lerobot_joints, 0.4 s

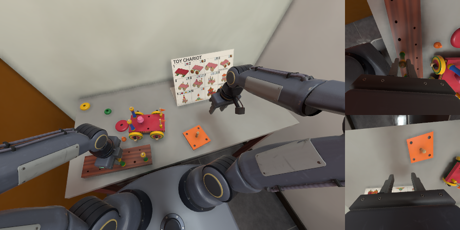R joints -11 -7 -24 120 -24 56 -3, 333 -333 173, 14 1 -99, -1 100 1, 47. L joints -35 5 -15 138 -24 47 -72, 260 157 102, 0 0 -100, 94 -35 0, 20. Torso joints 487. Base. Camera 40 -22 669, 54 -17 -82, -29 -96 0
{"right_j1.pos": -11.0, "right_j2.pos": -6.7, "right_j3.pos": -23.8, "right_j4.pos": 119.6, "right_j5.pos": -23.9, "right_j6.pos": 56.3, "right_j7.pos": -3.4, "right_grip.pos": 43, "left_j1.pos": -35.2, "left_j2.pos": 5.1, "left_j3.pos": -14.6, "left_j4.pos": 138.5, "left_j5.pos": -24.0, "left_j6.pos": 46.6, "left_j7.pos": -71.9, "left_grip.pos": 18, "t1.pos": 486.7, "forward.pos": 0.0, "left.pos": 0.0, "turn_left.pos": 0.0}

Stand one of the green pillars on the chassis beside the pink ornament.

{"right_j1.pos": -11.0, "right_j2.pos": -6.7, "right_j3.pos": -23.8, "right_j4.pos": 119.6, "right_j5.pos": -23.9, "right_j6.pos": 56.3, "right_j7.pos": -3.4, "right_grip.pos": 43, "left_j1.pos": -36.8, "left_j2.pos": 0.5, "left_j3.pos": -12.8, "left_j4.pos": 135.2, "left_j5.pos": -22.1, "left_j6.pos": 54.9, "left_j7.pos": -72.3, "left_grip.pos": 0, "t1.pos": 486.7, "forward.pos": 0.0, "left.pos": 0.0, "turn_left.pos": 0.0}
